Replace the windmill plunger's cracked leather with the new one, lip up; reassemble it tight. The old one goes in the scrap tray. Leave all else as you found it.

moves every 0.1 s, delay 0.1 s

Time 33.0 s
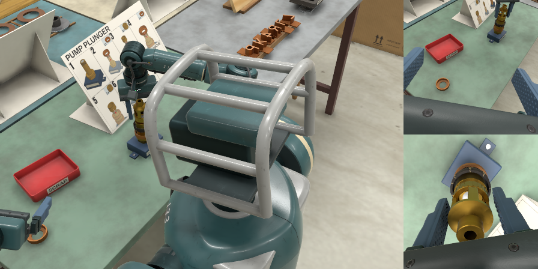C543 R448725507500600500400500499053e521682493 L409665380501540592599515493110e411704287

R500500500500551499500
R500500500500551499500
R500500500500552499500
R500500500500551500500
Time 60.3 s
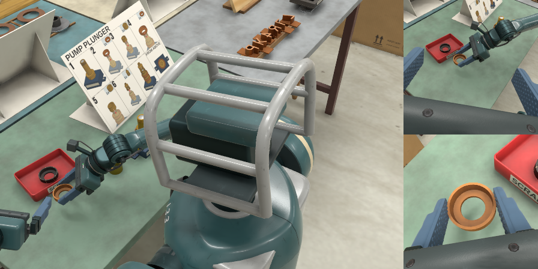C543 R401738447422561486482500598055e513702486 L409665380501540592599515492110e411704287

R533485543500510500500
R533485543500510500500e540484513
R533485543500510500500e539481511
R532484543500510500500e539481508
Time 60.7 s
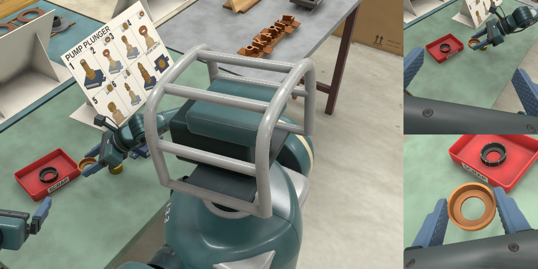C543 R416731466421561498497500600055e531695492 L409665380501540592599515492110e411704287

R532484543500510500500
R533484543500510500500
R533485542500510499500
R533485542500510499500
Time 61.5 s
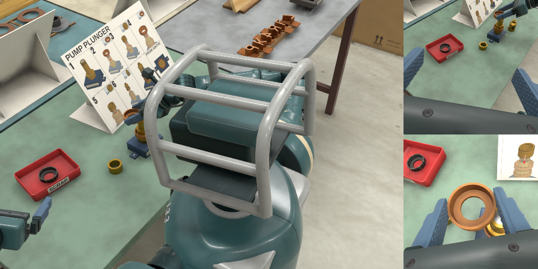C543 R445718503424561523529500596055e561680490 L409664380501540592599515492110e411704287

R509507513500510500500
R502507505
R500503501500502500500
hold
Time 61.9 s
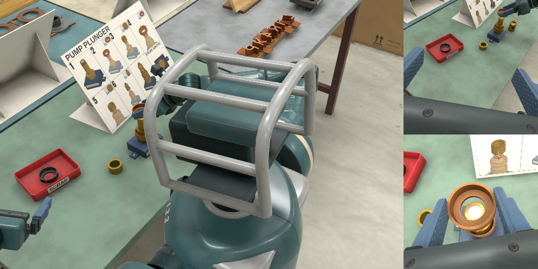C543 R447720507427561530537500593055e562680490 L409665380501540592599515492110e411704287

hold
R499505499
R498510499
R499511500
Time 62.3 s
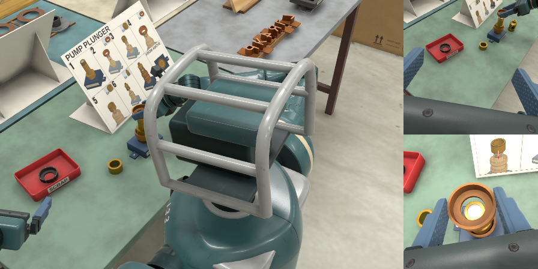C543 R447722506427561530537500593055e562680490 L409665380501540592599515493110e411704287

R500511500
R500511500
R500513500
R500518500
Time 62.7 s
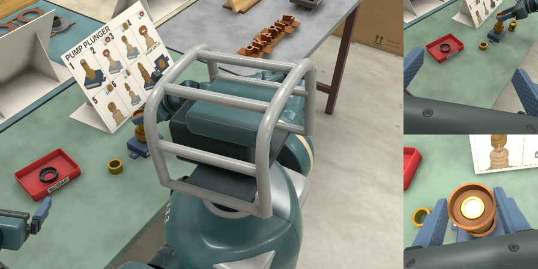C543 R447727506427561530537500593055e561682490 L409665380501540592599515493110e411704287

R499520500
R500516500
R500510500500500500518e498500501
R500506500
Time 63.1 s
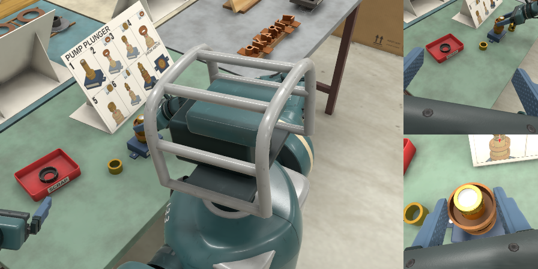C543 R447734506427561529537500593059e560683490 L409665380501540592599515492110e411704287

R500502501
hold
hold
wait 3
R500489499
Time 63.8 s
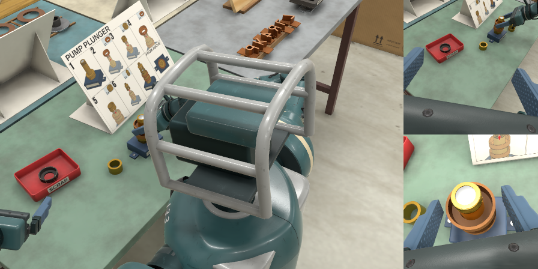C543 R447735506427561529537500593073e560683490 L409665380501540592599515493110e411704287

R500476499
R500469500
R499468498500499500489
R495471491500498500500
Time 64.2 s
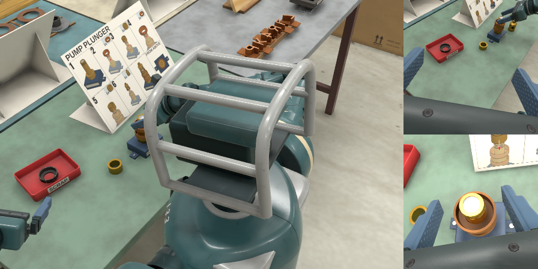C543 R447724506427561529537500593073e562680490 L409665380501540592599515493110e411704287

R491478484500496499500
R484497474500493498500
R479517467499491498500
R478528465499491499500
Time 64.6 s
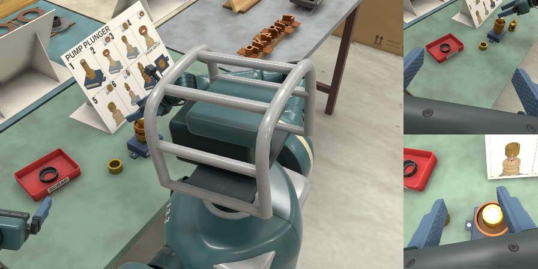C543 R441719497426563523530499596062e556683492 L409665380501540592599515493110e411704287

R478531466499491499500e477516503
R481533468500491498500
R483534472500491499500
R490532482499493499500
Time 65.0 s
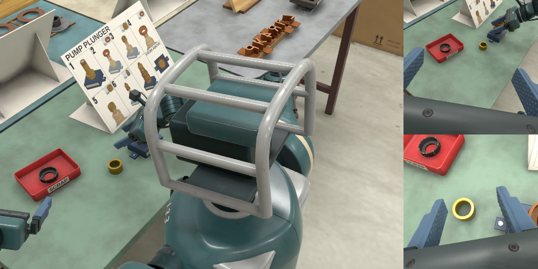C543 R432733483425564513516499599062e546691492 L409665380501540592599515493110e411704287

R496526492499496499500
R499514498
hold
hold
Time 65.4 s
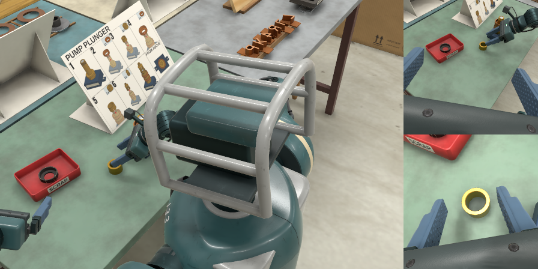C543 R430742479425565508511500599062e544694492 L409665380501540592599515493110e411704287

hold
R495506501
R490513502
R489518502
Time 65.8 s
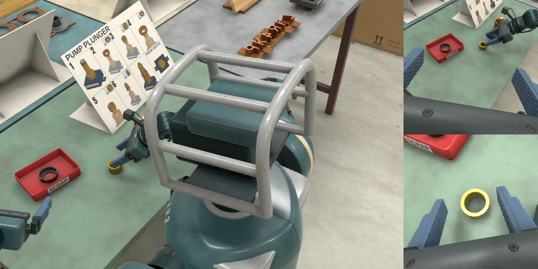C543 R428745480425565508511500599062e542696491 L409665380501540592599515493110e411704287

R491518502
R495515501
R498511500501500500460
R500506501501500500460
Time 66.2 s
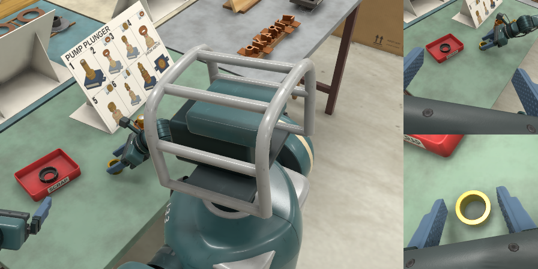C543 R426751480425565508510500599060e539699490 L409665380501540592599515493110e411704287

R500503501500500500460
R500501500500500500460
R500500500500500500460
R500500500500500500490
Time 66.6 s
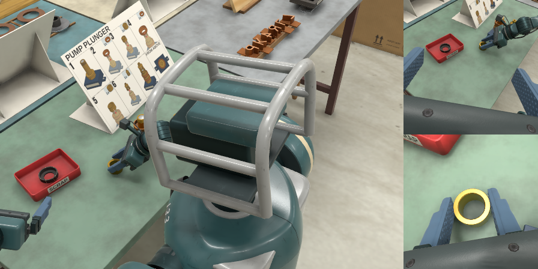C543 R426752480425565508510499599042e539700490 L409665380501540592599515493110e411704287

R501500500500500500490
R500500500500500500490
R500500500
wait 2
R501488500e501491503
R502474502
R505465507500502500500
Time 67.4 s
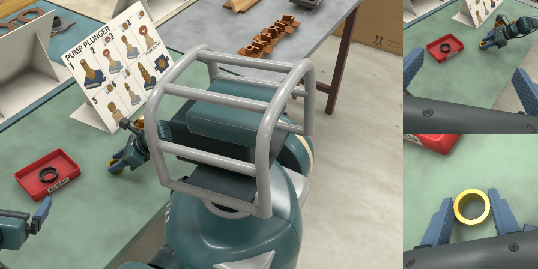C543 R426748480425565508511500599042e540696491 L409665380501540592599515493110e411704287

R510462512500504500500
R517461520500505501500
R523461527500507501500
R525462530500508500500
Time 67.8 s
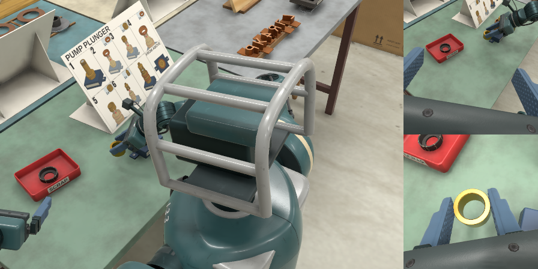C543 R432732488425565513517500598042e548688492 L409665380501540592599515492110e411704287

R525462531500508500500
R525463531500508500500
R524468530500508500500
R518488522500507500500
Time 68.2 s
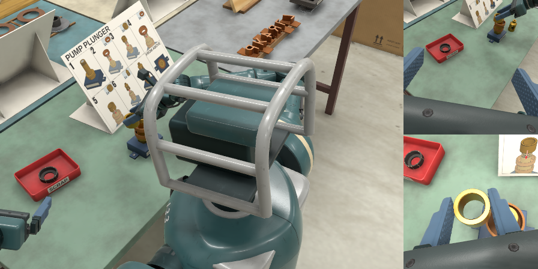C543 R443716501427565523530500596042e559679491 L409665380501540592599515492110e411704287

R510509513500506500500
R504512506
hold
hold
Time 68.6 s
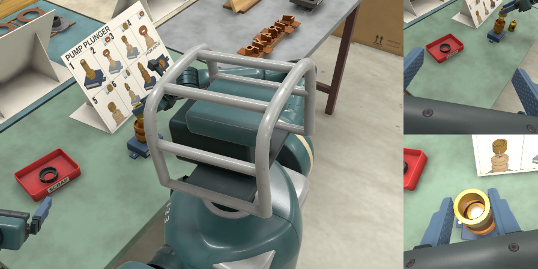C543 R447717507429565527536500593042e561679490 L409665380501540592599515492110e411704287

hold
R498505500
R498510501
R499512501500501500500
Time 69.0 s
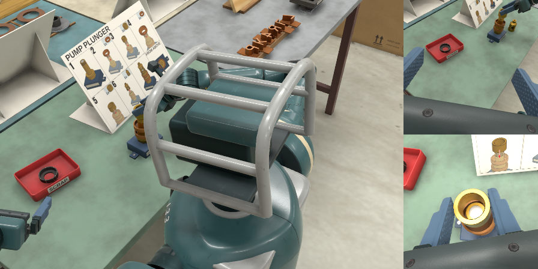C543 R446719507429565527536500593042e561680490 L409665380501540592599515493110e411704287

R500512500
R500516499
R500519500
R500517500
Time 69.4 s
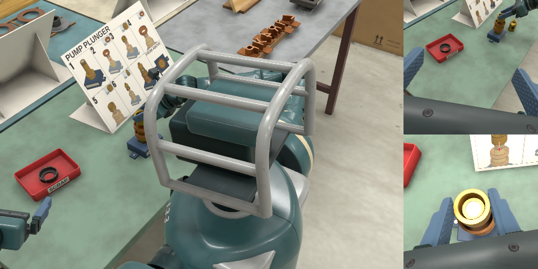C543 R446727507429565528537500593042e560682490 L409665380501540592599515493110e411704287

R500513500500500500518
R500507500
R500503500
hold
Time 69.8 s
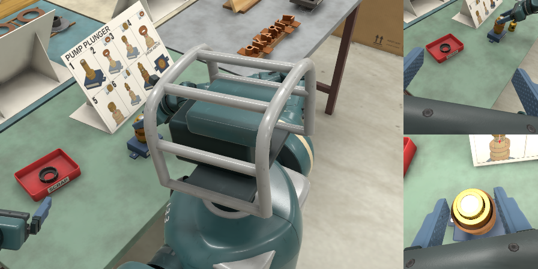C543 R446730507429565528536500593060e560683490 L409665380501540592599515493110e411704287

R500501500
hold
hold
R500487500e501492501
R500475500501499500500
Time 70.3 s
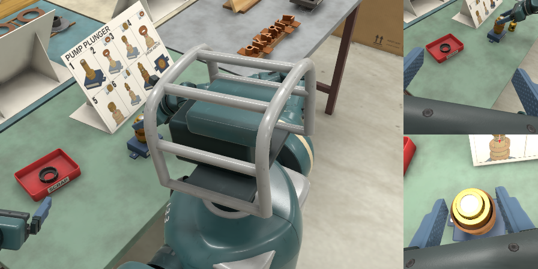C543 R446728507429565528537500593060e560681491 L409665380501540592599515492110e411704287

R503475501502495497500
R507483503502490494500
R508493504503487492500
R508500504503485491500
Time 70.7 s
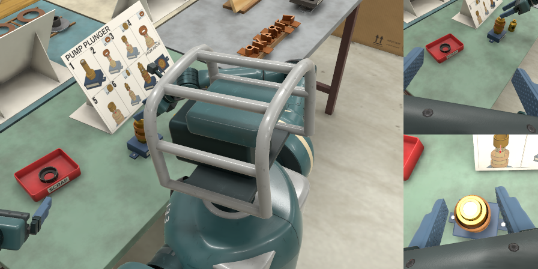C543 R449721508431570521524494597060e561678490 L409664380501540592599515492110e411704287

R509505505503484491500
R509506505504484491500
R510507505504484491500
R510507505504484491500
